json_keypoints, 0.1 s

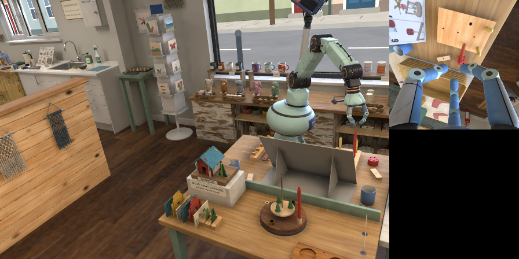R 402 -484 235, 15 -18 -97, 31 94 -13, 29, tips 0 -22 147, 19 11 146, -20 11 147. Base. Camera 621 -2090 987, -55 72 -42, 83 55 -14
{"arm": {"points": [383.9, -462.2, 351.4, 394.3, -506.5, 237.7, 409.4, -460.6, 231.6], "thumb": [0.0, -22.3, 146.7], "index": [19.1, 11.0, 146.3], "middle": [-19.6, 11.4, 146.5]}, "base": [0.0, 0.0, 0.000]}

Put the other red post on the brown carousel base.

{"arm": {"points": [400.2, -475.1, 344.1, 397.6, -503.3, 225.0, 412.4, -456.7, 223.6], "thumb": [0.0, -22.4, 146.7], "index": [18.9, 10.6, 145.6], "middle": [-19.2, 11.1, 146.5]}, "base": [-0.2, -0.1, 0.000]}
